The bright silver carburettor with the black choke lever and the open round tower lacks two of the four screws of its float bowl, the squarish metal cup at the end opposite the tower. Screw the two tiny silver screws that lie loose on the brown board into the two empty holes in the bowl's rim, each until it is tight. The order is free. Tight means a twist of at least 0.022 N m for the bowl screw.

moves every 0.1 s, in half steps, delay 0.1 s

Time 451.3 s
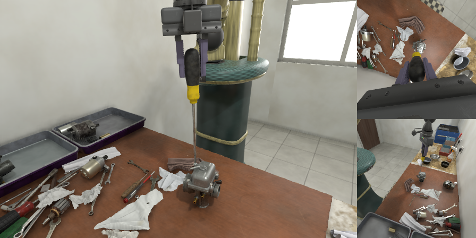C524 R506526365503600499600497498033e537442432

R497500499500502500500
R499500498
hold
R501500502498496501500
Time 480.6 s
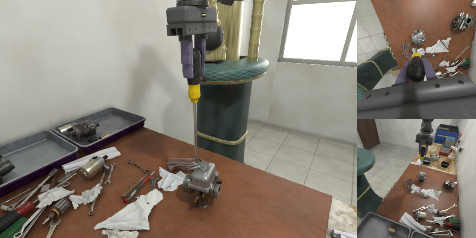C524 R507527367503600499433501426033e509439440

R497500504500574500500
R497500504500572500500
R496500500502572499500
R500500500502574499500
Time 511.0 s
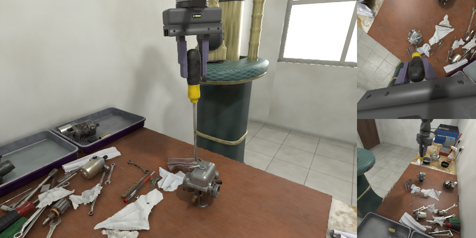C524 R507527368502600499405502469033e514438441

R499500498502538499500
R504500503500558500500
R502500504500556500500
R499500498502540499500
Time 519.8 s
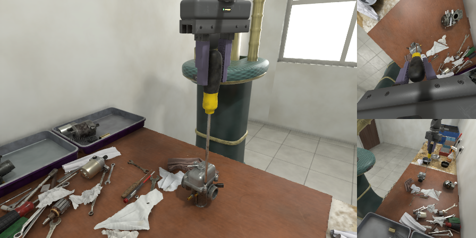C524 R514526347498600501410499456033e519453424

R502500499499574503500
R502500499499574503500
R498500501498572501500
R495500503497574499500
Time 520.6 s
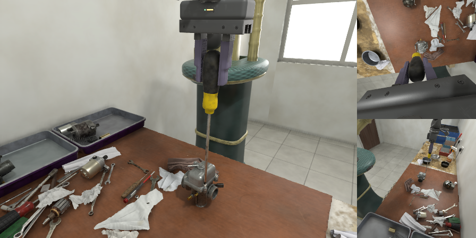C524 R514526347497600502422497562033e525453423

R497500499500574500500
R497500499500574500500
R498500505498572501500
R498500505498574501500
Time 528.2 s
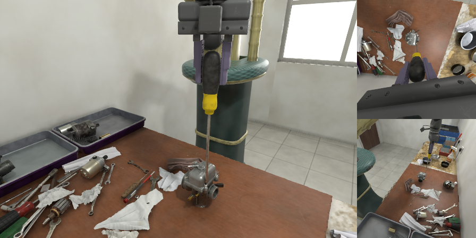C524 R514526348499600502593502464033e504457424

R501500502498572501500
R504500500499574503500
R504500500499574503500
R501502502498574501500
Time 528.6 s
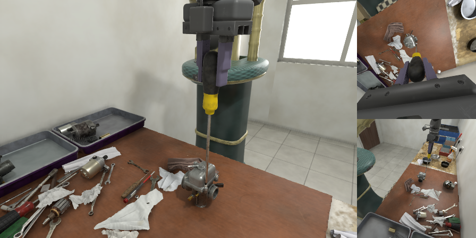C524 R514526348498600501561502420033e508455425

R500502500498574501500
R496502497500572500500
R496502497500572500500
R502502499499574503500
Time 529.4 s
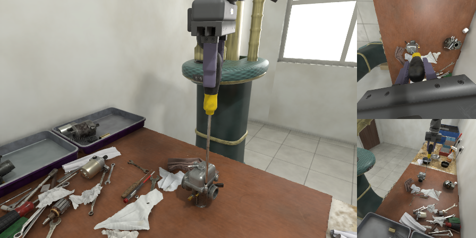C524 R514526348498600501454500411033e515453424

R497500499501574502500
R501500497501574502500
R504500500499574503500
R502502499499574503500
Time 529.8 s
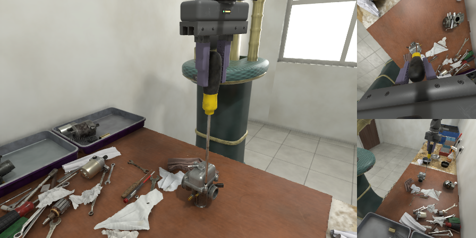C524 R514526348498600501414499449033e518452424

R496500497500574500500
R496500497500574500500
R498500501498574501500
R502500504497572504500
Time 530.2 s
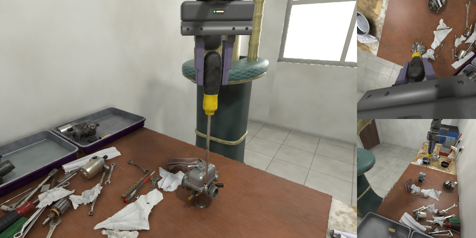C524 R514526347498600502400498497033e522453423

R500500500499574503500
R497500504498574501500
R497500504498572501500
R501500502499574503500
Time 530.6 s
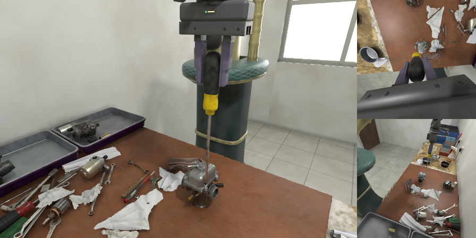C524 R514526348498600501417498556033e525452423

R499500498501574502500
R499500498501574502500
R496500506498574501500
R499500503499574503500
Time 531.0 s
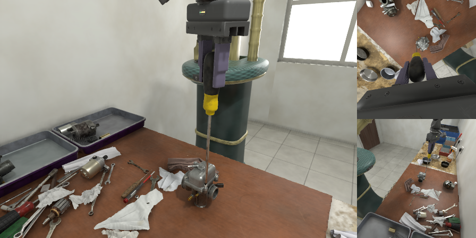C524 R514526347498600502461497592033e528453422

R498500501501572502500
R500500500501574502500
R503500505499574503500
R503500505499574503500
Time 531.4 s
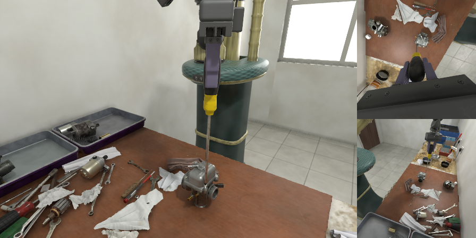C524 R513526348498600502516499599033e531453422

R497500504500574500500
R496500500502574499500
R498502505500572500500
R502502504501574502500
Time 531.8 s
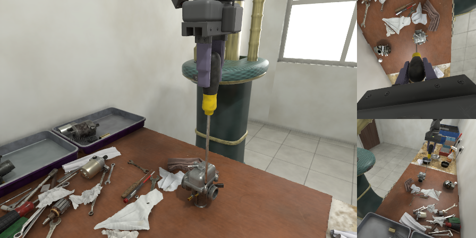C524 R513526348499600501566500575033e534453422

R504500503501574502500
R504500500501574502500
R501500502500570500500
R501500502500562500500
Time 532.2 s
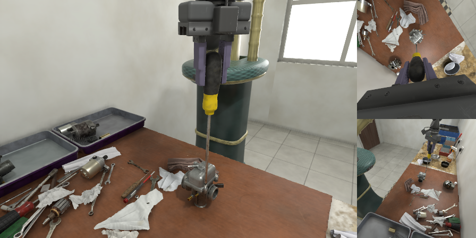C524 R514526348498600501596502528033e538454421

R501500502500550500500
R499500503500528500500
hold
R501500502
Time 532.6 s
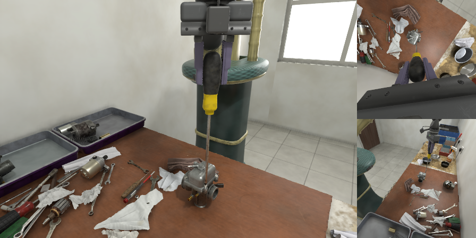C524 R514526349498600501600502498033e541455421

R497500499
R497498499502492499500
R501492497503472501500
R501488497503446501500
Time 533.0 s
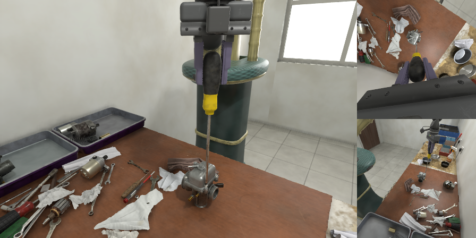C524 R514526348499600501600501501033e540455421

R500492500502414499500
R498496501501394497500
R501498502501388497500
R504498500502386499500
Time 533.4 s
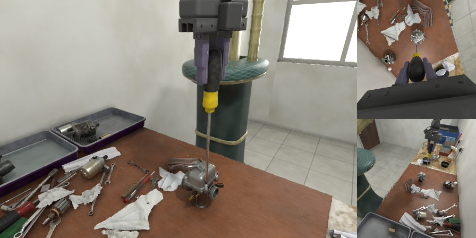C524 R513525348498600502576500565033e536454421

R502496499502384499500
R500498496504386498500
R498500496504388498500
R503500501502388499500
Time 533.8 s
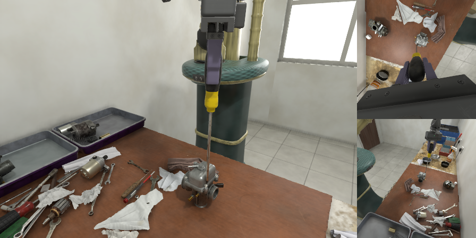C524 R514525347498600503499497600033e531453422

R501496502501386497500
R499496503501384497500
R498500496504386498500
R501500497504386498500
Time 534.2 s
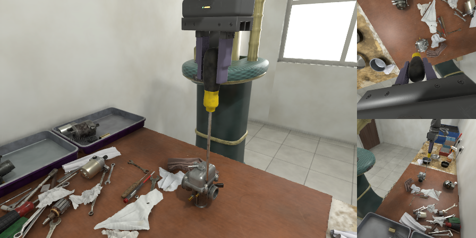C524 R514525347498600502423497563033e526452423

R505500502502386499500
R503498501502384499500
R501496502502386499500
R504500503502386499500
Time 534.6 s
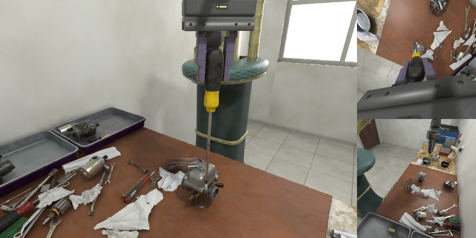C524 R514525347497600502402498481033e521452423

R504500503502386499500
R500498500504386498500
R500498500504386498500
R502498504502386499500
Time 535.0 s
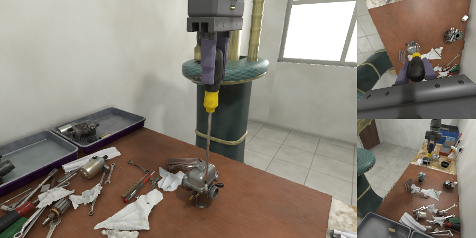C524 R514525347498600502451500413033e516453424

R502496504502384499500
R501498502502386499500
R499500498504386498500
R500500500504386498500
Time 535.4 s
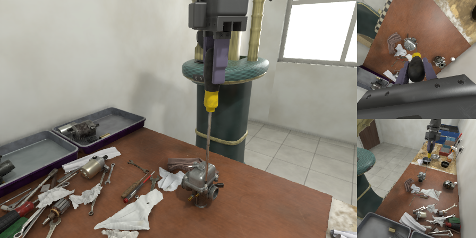C524 R515525348498600501535502406033e511454425

R495500504501386497500
R495498504501394497500
R499498503502414499500
R499500498502440499500
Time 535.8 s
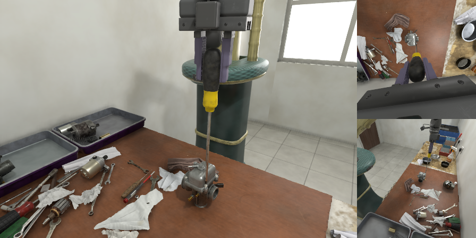C524 R514525348499600501592502462033e506456425

R500498500500470500500
hold
hold
hold
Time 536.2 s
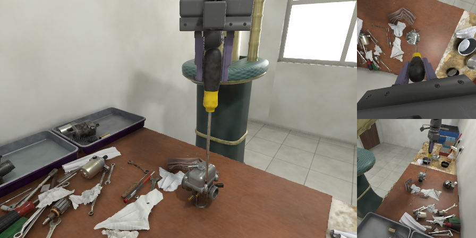C524 R514525348498600501598502481033e504457425

hold
hold
R501502502
hold
R500500500
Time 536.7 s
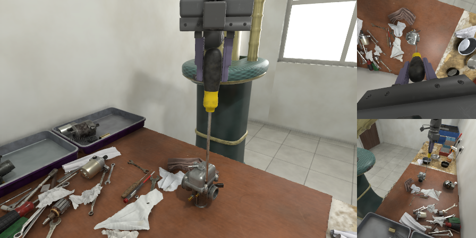C524 R514525348498600501598502480033e504457425

hold
hold
hold
R502498504
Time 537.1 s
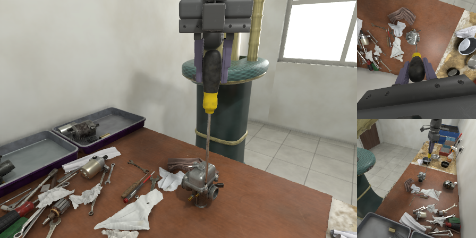C524 R514525348498600501598502480033e504457425

R501500502
R496502500500510500500
R497502499500526500500
R499502498500546500500
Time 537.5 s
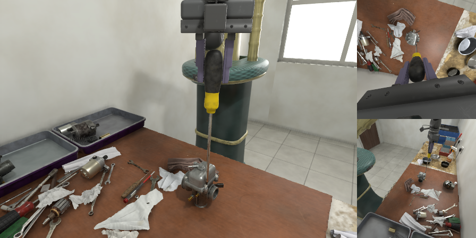C524 R514526348498600501597502478033e505457425

R503502501498562501500
R501502502498572501500
R501502502498574501500
R505502497499574503500
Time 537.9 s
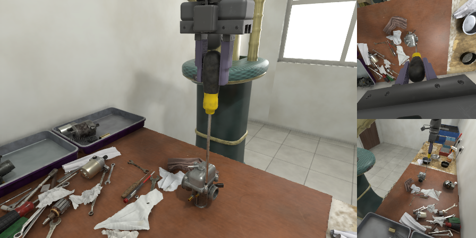C524 R514526348499600501579502438033e507456425

R506500499499572503500
R501500502498572501500
R500500500498574501500
R501500497498574501500
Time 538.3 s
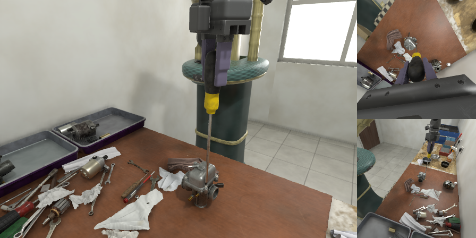C524 R515526348498600501533502406033e511454425

R497500495500574500500
R500500500498572501500
R497500499498574501500
R501500497499574503500
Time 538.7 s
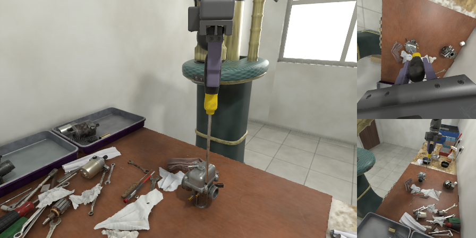C524 R515526347498600501478501403033e514453424

R504500498499574503500
R501500497499572503500
R496500502498574501500
R496500502498574501500
